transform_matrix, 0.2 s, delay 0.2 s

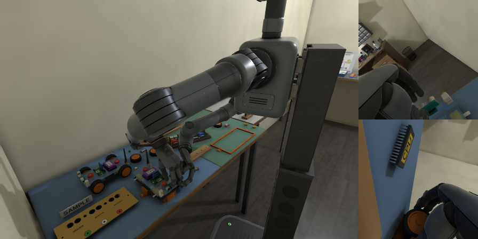R 314 246 38, 25 87 -43, -96 28 0, 52, tips 14 12 124, 26 79 125, 6 81 124, -14 42 56. L 300 319 100, -4 0 -100, 96 -26 -4, 24, tips 17 -26 124, 25 -67 124, 6 -67 124, -13 -40 66. Base. Camera -37 802 632, 46 -78 -42, -87 -49 -4
right matrix: -0.117 -0.960 0.254 0.314 -0.416 0.280 0.865 0.246 -0.902 -0.005 -0.432 0.038; gripper: 0.052; thumb: 0.014 0.012 0.124; index: 0.026 0.079 0.125; middle: 0.006 0.081 0.124; ring: -0.014 0.042 0.056
left matrix: 0.259 0.965 -0.043 0.300 0.966 -0.259 0.005 0.319 -0.007 -0.043 -0.999 0.100; gripper: 0.024; thumb: 0.017 -0.026 0.124; index: 0.025 -0.067 0.124; middle: 0.006 -0.067 0.124; ring: -0.013 -0.040 0.066
base: 0.000 0.000 0.000

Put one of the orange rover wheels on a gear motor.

right matrix: -0.103 -0.964 0.246 0.318 -0.422 0.266 0.867 0.246 -0.901 -0.015 -0.434 0.036; gripper: 0.037; thumb: 0.018 0.036 0.120; index: 0.025 0.068 0.124; middle: 0.006 0.069 0.122; ring: -0.014 0.043 0.056
left matrix: 0.259 0.965 -0.043 0.299 0.966 -0.259 0.006 0.318 -0.005 -0.043 -0.999 0.101; thumb: 0.017 -0.026 0.123; middle: 0.006 -0.067 0.125
